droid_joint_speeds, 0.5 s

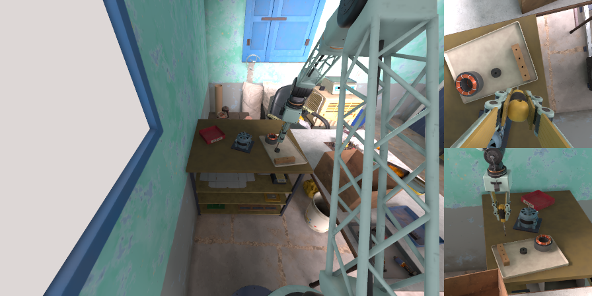R joints 12 43 94 4 38 -87, 878 -163 222, 10 3 -99, -95 31 -9, 29. Torso joints 199. Base. Camera 64 211 837, 75 1 -66, 1 -100 0

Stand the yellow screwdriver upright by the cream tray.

[0.07, 0.00, 0.20, 0.07, -0.26, 0.21, 1.00, 0.000, 0.000, 0.000, 0.000]
